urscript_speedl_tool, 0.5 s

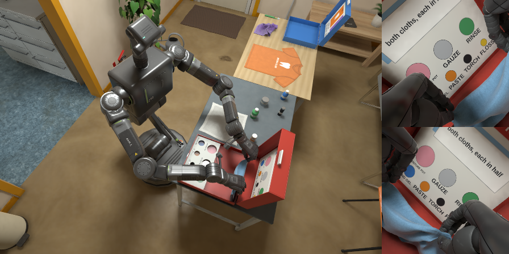R 275 1078 312, 22 98 -3, 97 -22 -14, 0, tips 16 41 122, 20 56 125, 4 56 125, -13 52 122, -28 54 109. L 359 1087 460, 17 98 -14, -77 22 60, 0, tips 14 -38 125, 21 -51 126, 4 -48 126, -13 -47 121, -28 -49 110. Base. Camera 1949, 3 85 52, 100 -3 0

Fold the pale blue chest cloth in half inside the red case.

speedl(in_tool([0.010, -0.055, 0.019, -0.10, 0.00, 0.00]), a=5) # right
rq_move(255) # right
set_thumb([0.000, 0.000, 0.000]) # right
set_index([0.000, 0.000, 0.000]) # right
set_middle([0.000, 0.000, 0.000]) # right
set_ring([0.000, 0.000, 0.000]) # right
set_little([0.000, 0.000, 0.000]) # right
speedl(in_tool([0.009, 0.064, 0.025, 0.12, 0.00, -0.02]), a=5) # left
rq_move(253) # left
set_thumb([0.000, 0.000, 0.000]) # left
set_index([0.000, 0.000, 0.000]) # left
set_middle([0.000, 0.000, 0.000]) # left
set_ring([0.000, 0.000, 0.000]) # left
set_little([0.000, 0.000, 0.000]) # left
set_base([0.000, 0.000, 0.000])
